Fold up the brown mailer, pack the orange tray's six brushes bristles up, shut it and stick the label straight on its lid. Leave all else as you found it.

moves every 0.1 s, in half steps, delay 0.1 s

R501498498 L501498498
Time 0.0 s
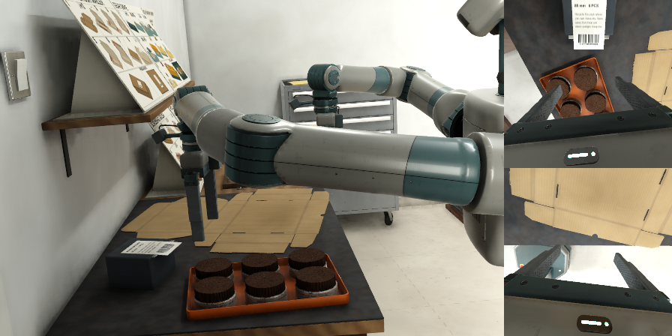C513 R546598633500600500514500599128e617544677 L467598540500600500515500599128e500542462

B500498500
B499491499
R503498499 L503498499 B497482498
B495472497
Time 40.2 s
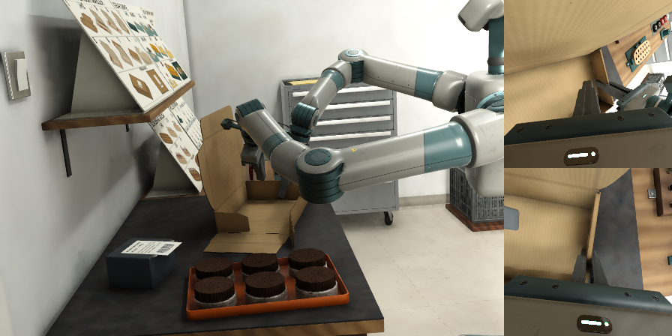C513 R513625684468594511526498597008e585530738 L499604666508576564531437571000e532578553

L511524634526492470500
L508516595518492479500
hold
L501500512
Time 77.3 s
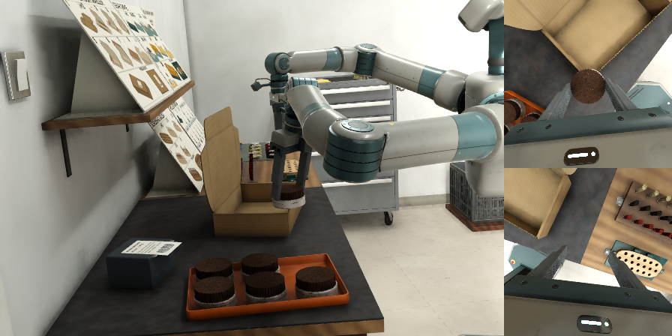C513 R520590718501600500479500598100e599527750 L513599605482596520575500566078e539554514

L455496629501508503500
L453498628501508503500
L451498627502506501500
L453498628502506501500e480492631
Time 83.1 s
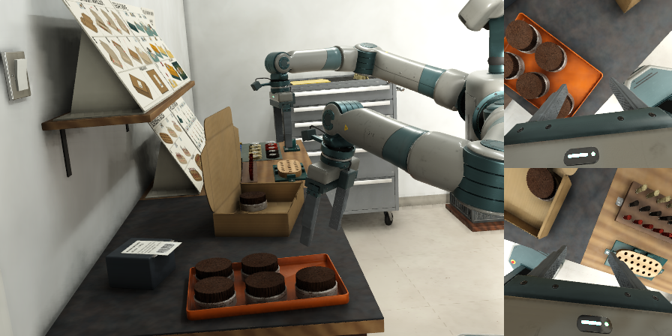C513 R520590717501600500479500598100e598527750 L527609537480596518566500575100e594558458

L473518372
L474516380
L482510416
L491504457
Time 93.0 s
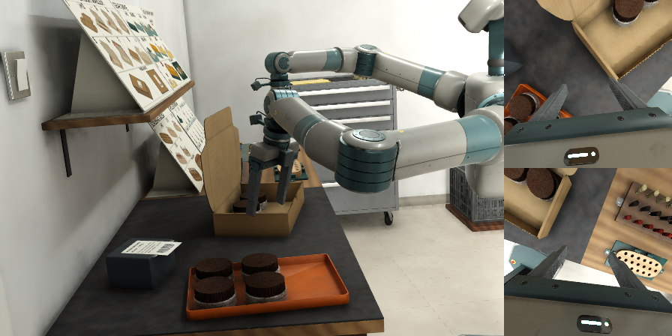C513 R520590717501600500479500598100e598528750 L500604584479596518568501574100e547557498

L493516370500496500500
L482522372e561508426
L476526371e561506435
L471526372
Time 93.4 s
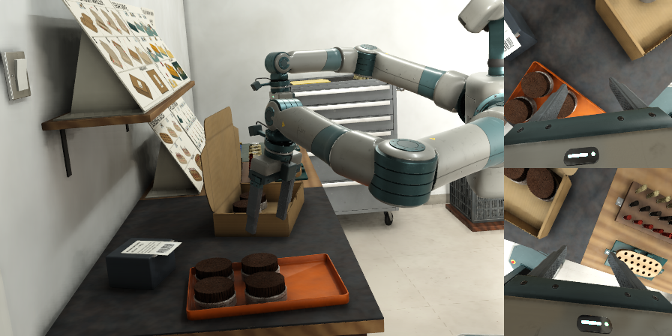C513 R520590717501600500479500598100e598528750 L499608562479596518566500575100e559560482

L471526372
L476520396
L488512438
L495502476
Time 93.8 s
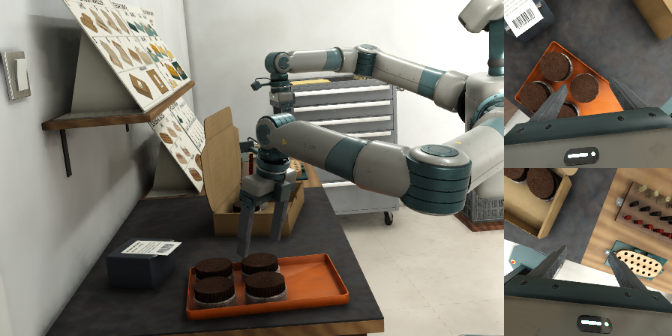C513 R520590717501600500479500598100e598528750 L494612541479596518566500575100e571561472

hold
L502498501
hold
L504514500
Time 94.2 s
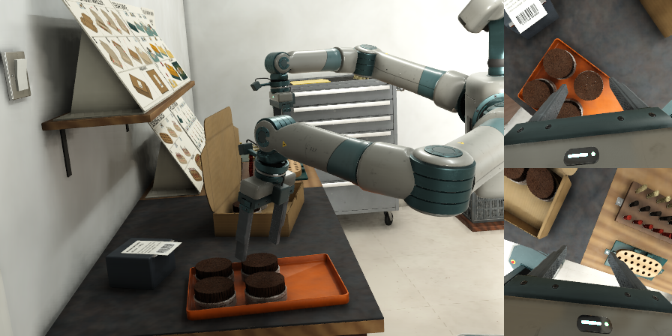C513 R520590717501600500479500598100e598528750 L494613540479596518566501575100e571561472

L503542499
L503554499
L502544501
L502522501
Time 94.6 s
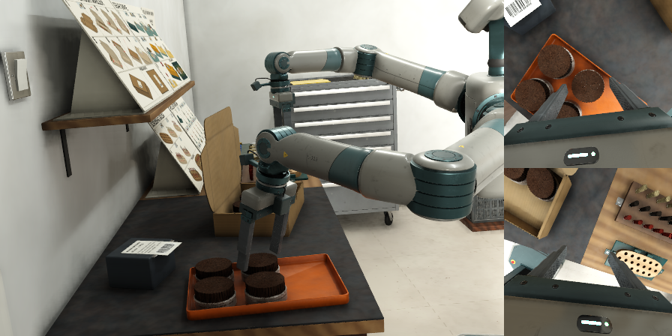C513 R520590717501600500479500598100e598528750 L494619540479596518566501575100e571563471

hold
hold
hold
L502498501500500500472
hold
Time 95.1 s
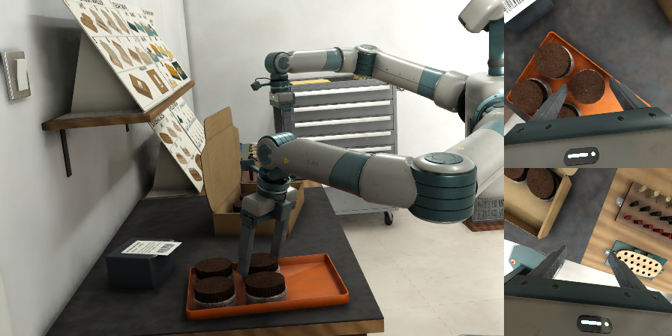C513 R520590717501600500479500598100e598528750 L494621540479596518566501575100e572564471

hold
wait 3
L502494501500500500490
L502490501
L502464501
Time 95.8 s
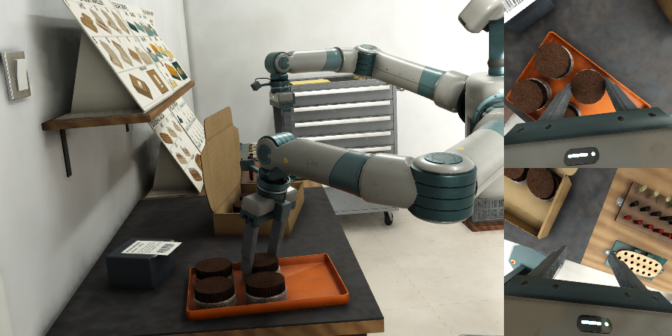C513 R520590717501600500479500598100e598528750 L494621540479596518566500575078e572564471

L502424501
L502412501
L502436501
hold
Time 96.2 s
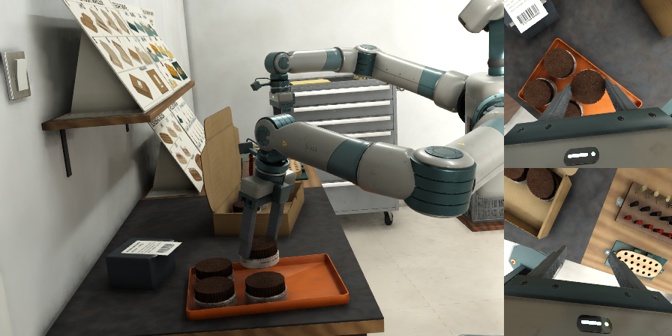C513 R520590717501600500479500598100e598528750 L494610540479596518566500575078e571562472

hold
hold
hold
Re495504498 L513486541500502500500e479490517
L521474581500504500500e464486532
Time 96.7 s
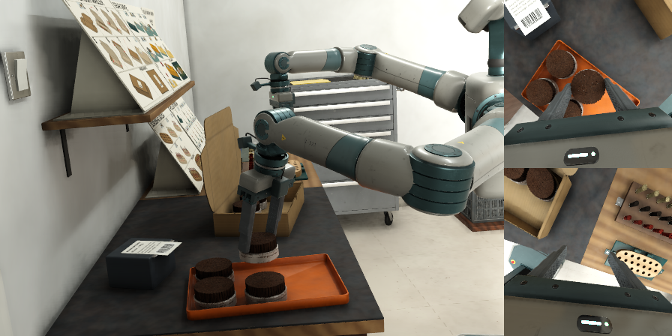C513 R520590717501600500479500598100e598528750 L494609540479596518566500575078e571561472

L528466615498506499500
L530464620498506499500
L528466621500506500500
L524466620502506501500
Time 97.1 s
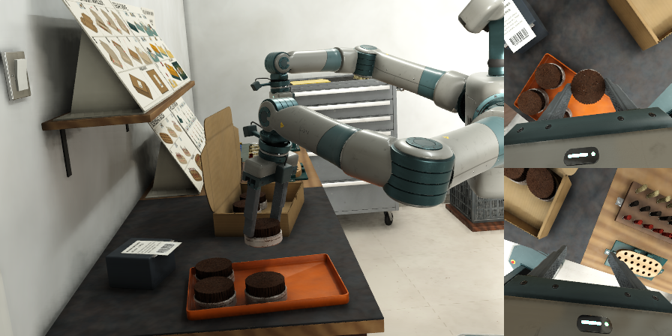C513 R520590718501600500479500598100e598528750 L498604558480596518568501573078e560558481

L511472619502508501500
L498478619500510500500e434484587
L479486617500512500500
L464490617500512500500
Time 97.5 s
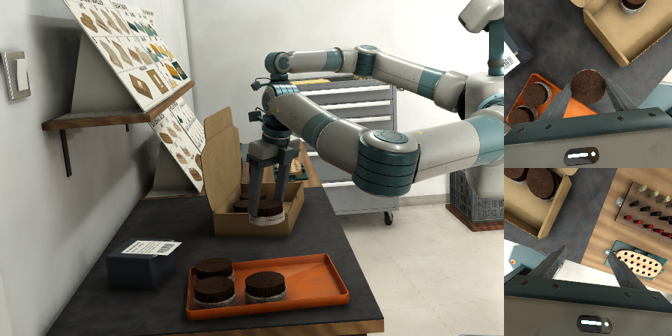C513 R520590717501600500479500598100e598528750 L500600576480596519571501571078e552556491

L454494615502512501500
L449496615502512501500
L448498615501514503500
L448498615501514503500
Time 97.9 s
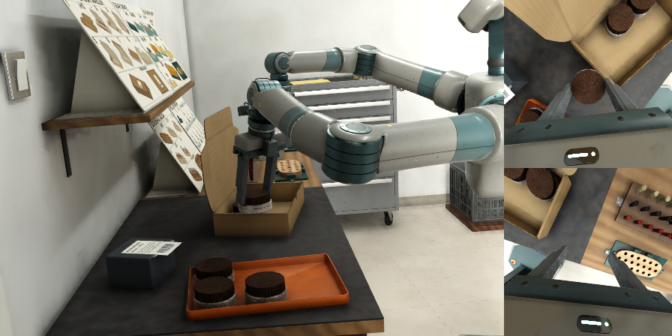C513 R520590717501600500479500598100e598528750 L491599599483596521576500564078e539555514

L448498615501514503500e460492622
L451500612501512503500e468492619
L468506597
L489518580
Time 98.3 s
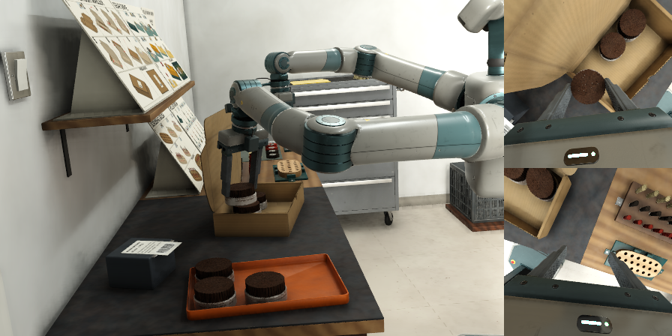C513 R520590718501600500479500598100e598528750 L482599619485596522582500558078e533553534

L503534549
L506552522
L503568503
L501576498
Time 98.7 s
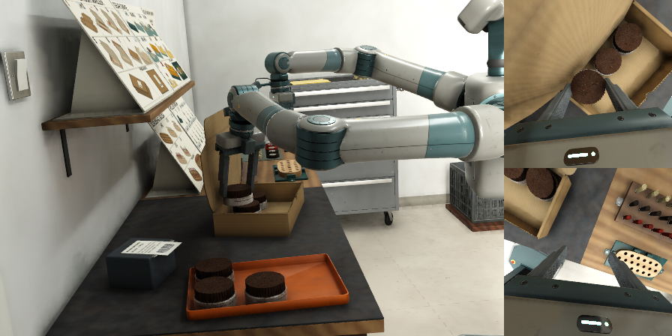C513 R520590718501600500479500598100e598528750 L481606627484596522582501558078e532558538

L501576498
L503566499
L503548499e500526504
L503528499500500500510e500514504
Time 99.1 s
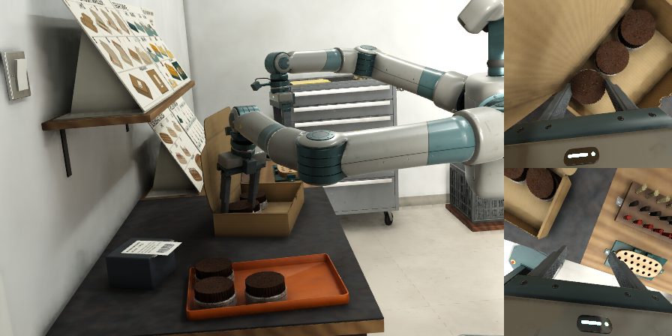C513 R520590718501600500479500598100e598528750 L481619627484596522582501557078e532565537

Le499504506
L503504499
hold
hold
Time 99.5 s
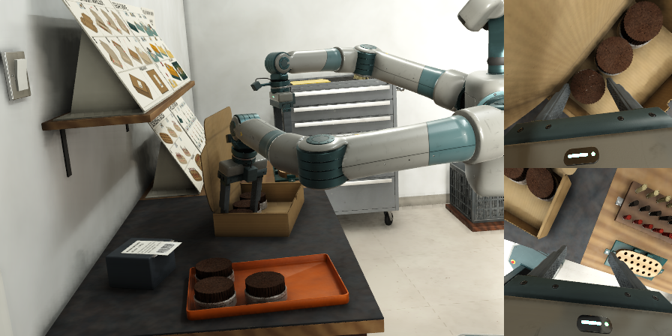C513 R520590718501600500479500598100e598528751 L481622627484596522582500557088e532565537

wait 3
L502498496
hold
hold
L502498496
hold
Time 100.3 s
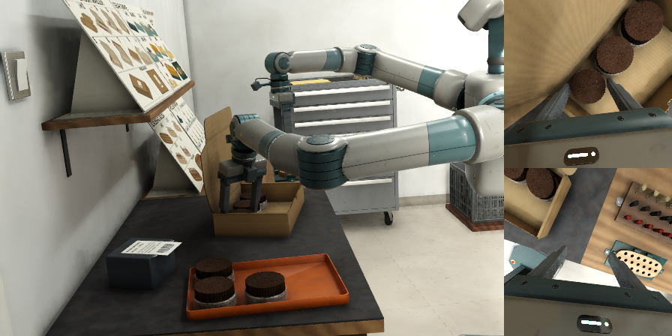C513 R520590718501600500479500598100e598528751 L481622627484596522582500557088e532565537

hold
hold
L504456495
L507418490
L517402470500498500500
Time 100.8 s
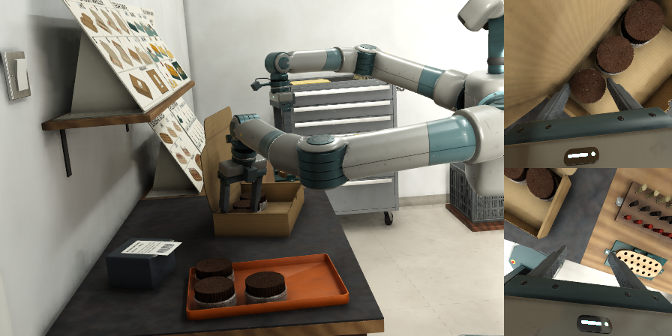C513 R520590718501600500479500598100e598528751 L481619626484596522582500557088e532563536

L531420448500494500500
L545450422500488500500
L556472402500486500500
L563488390500484500500e535496391
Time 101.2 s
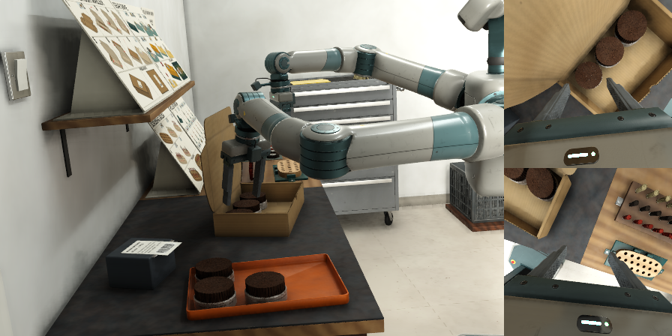C513 R520590718501600500479500598100e598528751 L485606619483596522580501560088e534558529

L568494384499484497500e541498387
L569496382499484497500e547500387
L569496382499484497512e553504390
L567498383499484497500e561500391
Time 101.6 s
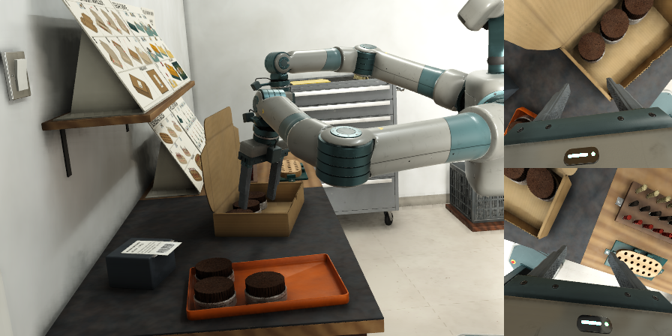C513 R520590718501600500479500598100e598527751 L498604598480596520573501568089e543558505

L563498381499486497500
L548500379499488497500
L530502378501490498500
L509508375
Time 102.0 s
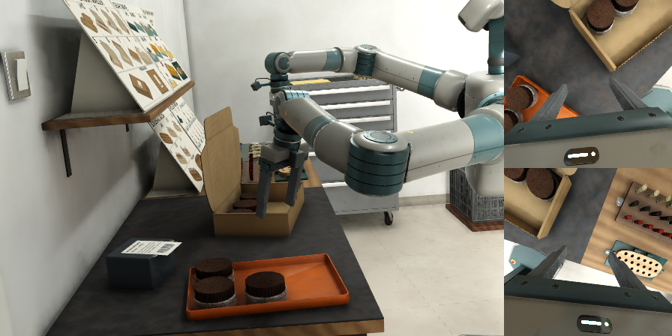C513 R520590717501600500479500598100e598528750 L507604577479596518567501574100e556558487

L493514372
L480516371498500499500
L474516371
L471516372
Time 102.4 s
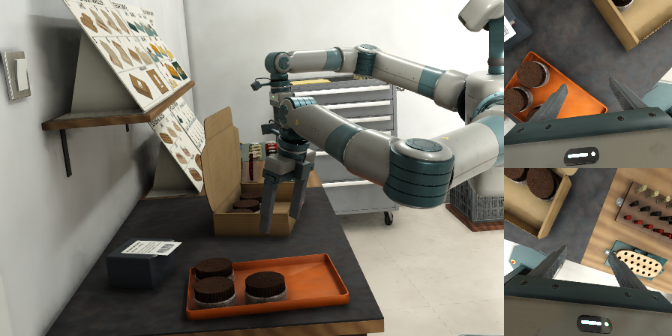C513 R520590717501600500479500598100e598528750 L506607556479596518566500575100e569560473

L471516372e560498452
L469516371
L472516370
L471516372
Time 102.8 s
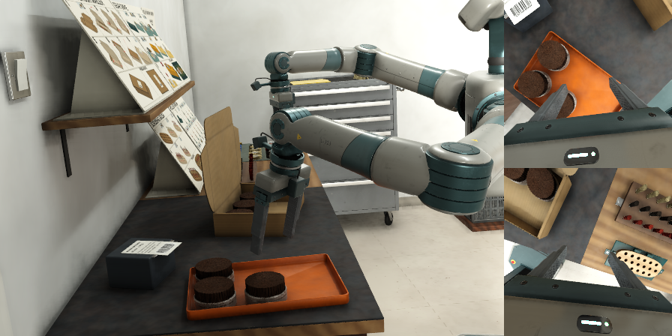C513 R520590717501600500479500598100e598528750 L502610536480596518566500575100e577560467

L472514379
L480508415
L491504455
hold
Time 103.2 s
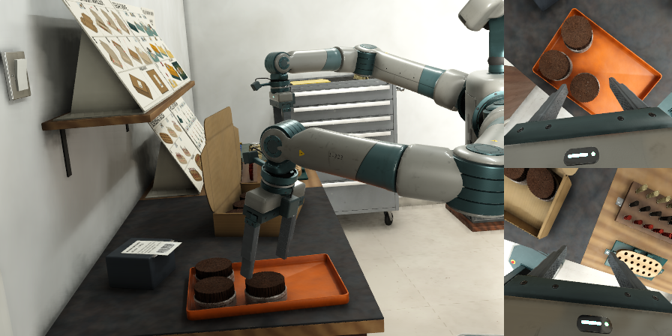C513 R520590717501600500479500598100e598528750 L497613515480596518566500575100e585560462

L502496501
hold
hold
hold
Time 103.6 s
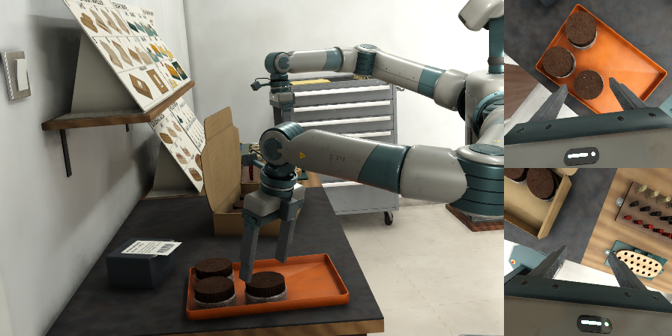C513 R520590717501600500479500598100e598528750 L497613514479596518566500575100e585560462

hold
L503496503
hold
hold
L501498503
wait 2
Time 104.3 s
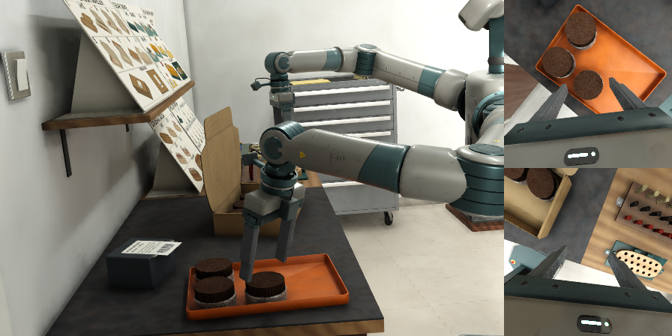C513 R520590717501600500479500598100e598528750 L497613514479596518566500575100e585560462

L502526501
L502550501
L503554499
L503536499
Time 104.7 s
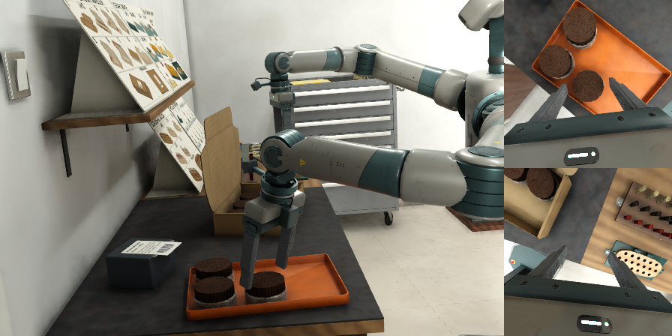C513 R520590717501600500479500598100e598528750 L496618514480596518566500575100e585561462

hold
hold
hold
L502498501500500500472
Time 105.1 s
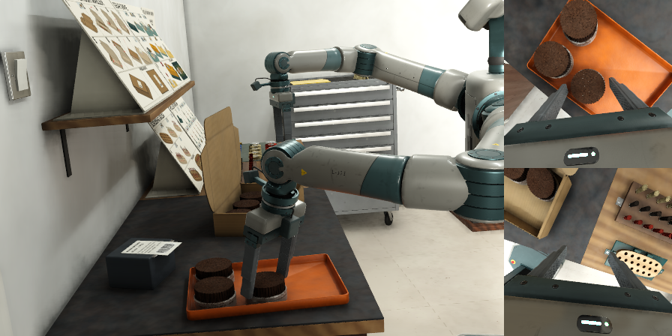C513 R520590717501600500479500598100e598528750 L496621514479596518566500575100e586562462

hold
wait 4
L502496501500500500490
L502490501
L502480501
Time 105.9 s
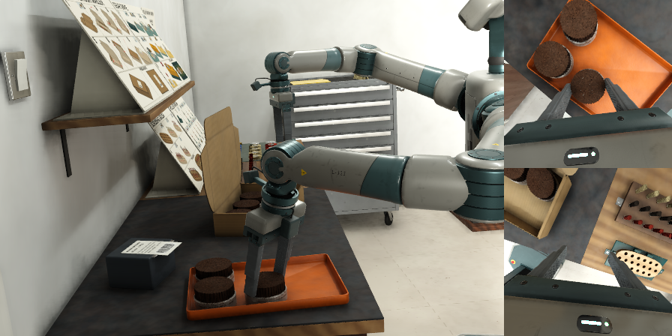C513 R520590717501600500479500598100e598528750 L497621514480596518566500575079e586562462

L501444503
L501414503
L504422502
L504454502
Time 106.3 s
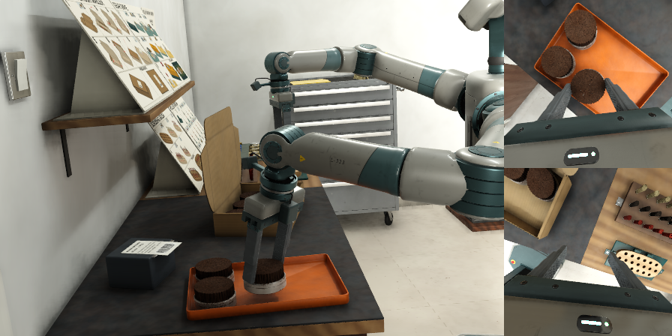C513 R520590717501600500479500598100e598528750 L496612514479596518566500575079e585561462

hold
hold
hold
L512488547e483494508
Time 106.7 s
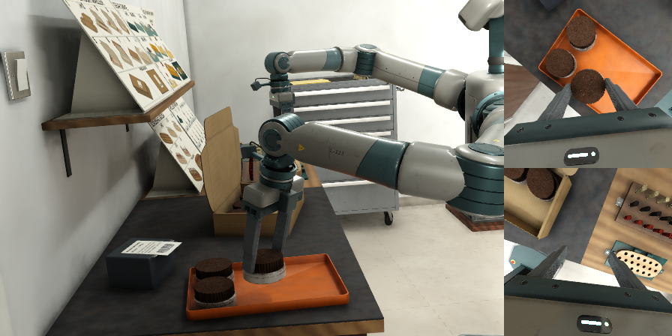C513 R520590717501600500479500598100e598528750 L496609514480596518566500575079e584560463

L524482594499502502500e468494519
L533476630499504502500e452492529
L536474638500504500500
L536474638501504498500
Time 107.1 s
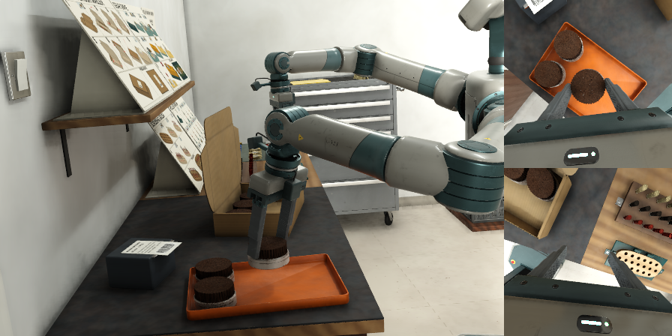C513 R520590717501600500479500598100e598528750 L500606532479596517567501574079e578559466

L536474638503504499500
L536476638503506499500
L536476638e427490566
L533476639500506500500e421486575
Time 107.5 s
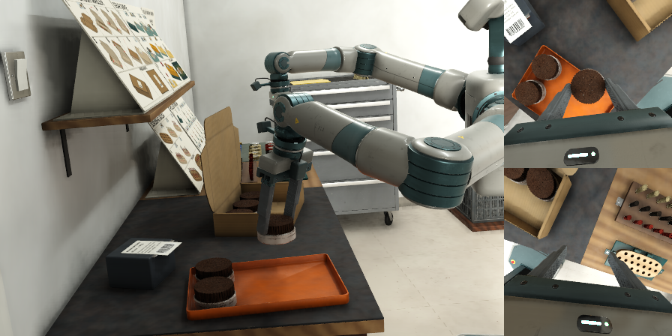C513 R520590717501600500479500598100e598528750 L506602556480596519569500573079e567558475

L529478637
L524484639500506500500
L520488640500508500500
L514492642502510501500
